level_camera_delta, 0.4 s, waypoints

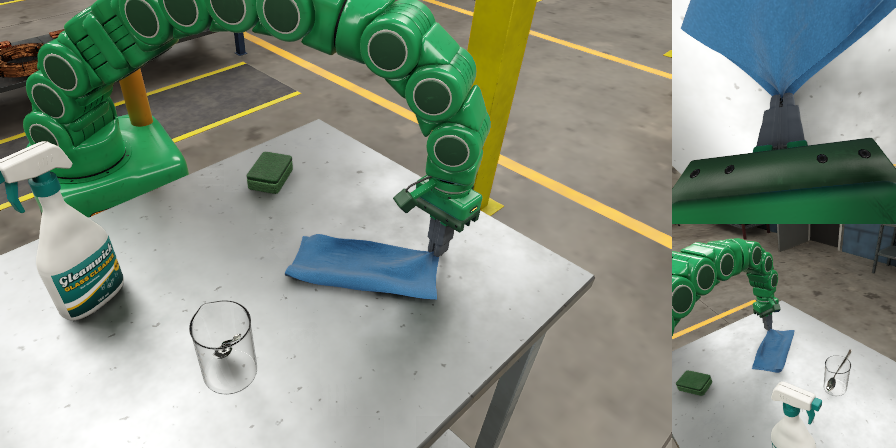R 176 599 655, 0 100 1, -68 -1 74, 2. Camera 618, 0 64 76, 100 -1 0

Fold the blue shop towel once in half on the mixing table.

R500500500500500500538
